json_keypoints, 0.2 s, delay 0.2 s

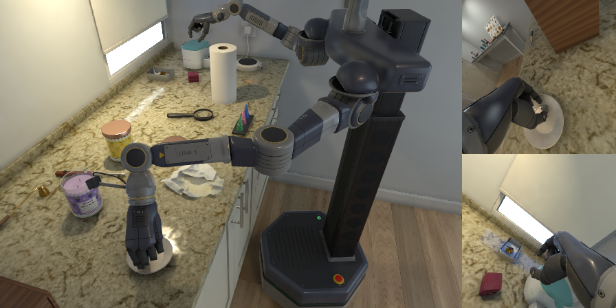R 554 -556 199, 40 -10 -91, 89 -22 41, 16, tips 15 25 124, 15 68 125, 6 44 74, -10 40 66, -21 39 60. L 621 530 33, 0 0 -100, 10 -99 0, 10, tips 15 -29 124, 15 -64 126, 6 -43 74, -10 -40 66, -21 -39 60. Base. Camera 423 985 678, -2 -80 -61, -100 3 -1
{"right": {"points": [506.7, -544.5, 309.0, 538.4, -552.3, 192.2, 570.0, -560.2, 206.7], "thumb": [15.1, 25.5, 124.1], "index": [14.8, 68.4, 125.2], "middle": [6.4, 43.9, 74.4], "ring": [-9.7, 39.9, 66.0], "little": [-21.4, 39.3, 59.5]}, "left": {"points": [620.6, 530.1, 153.2, 622.1, 515.1, 33.3, 619.1, 544.5, 33.2], "thumb": [15.1, -29.2, 124.2], "index": [15.1, -64.1, 125.6], "middle": [6.2, -43.4, 74.3], "ring": [-9.9, -40.3, 66.0], "little": [-21.0, -38.7, 59.6]}, "base": [0.0, 0.0, 0.000]}

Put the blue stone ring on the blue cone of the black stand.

{"right": {"points": [506.5, -545.3, 308.8, 538.1, -552.9, 191.9, 570.0, -561.0, 206.6], "thumb": [15.1, 25.4, 124.1], "index": [14.7, 68.0, 125.2], "middle": [6.3, 44.1, 74.6], "ring": [-9.8, 39.8, 66.0], "little": [-21.2, 39.1, 58.9]}, "left": {"points": [621.0, 529.1, 139.4, 622.1, 514.6, 19.4, 618.8, 543.8, 19.5], "thumb": [15.1, -28.9, 124.0], "index": [15.6, -64.6, 125.3], "middle": [6.0, -44.0, 73.9], "ring": [-10.0, -40.7, 65.6], "little": [-21.4, -39.5, 58.9]}, "base": [0.1, 0.0, 0.000]}
